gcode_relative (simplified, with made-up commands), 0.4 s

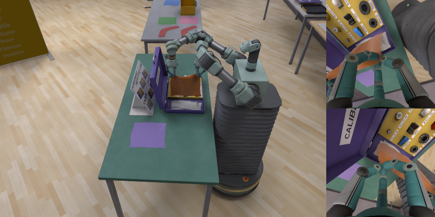R 558 -156 282, 0 0 -100, -100 0 0, 0, tips 0 0 146, 14 7 139, 0 9 147. L 348 -157 284, 0 0 -100, -100 0 0, 0, tips 0 0 146, 13 -5 139, -1 -9 147. Base. Camera 478 1462 1354, 8 -75 -66, -100 -7 -4

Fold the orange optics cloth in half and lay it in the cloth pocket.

T1 G91 G1 X0.3 Y-0.9 Z-8.3 A0.0 B0.0 C0.0 S29.2
T2 G91 G1 X1.2 Y-0.1 Z-8.2 A0.0 B0.0 C0.0 S28.7
